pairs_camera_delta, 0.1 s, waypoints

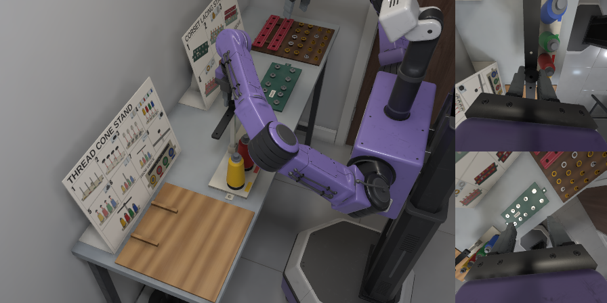R 228 -476 1521, -10 55 83, 79 -46 40, 64. L 17 -143 1340, 1 66 75, 84 40 -36, 28. Base. Camera 1131, 0 -66 -75

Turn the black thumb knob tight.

R: position x=+0 y=-1 z=+0 | L: position x=+0 y=+0 z=+0 rotation rx=+0.0 ry=+0.1 rz=+0.2 grip=+12 | base forward=+0 left=+0 turn_left=+0.0
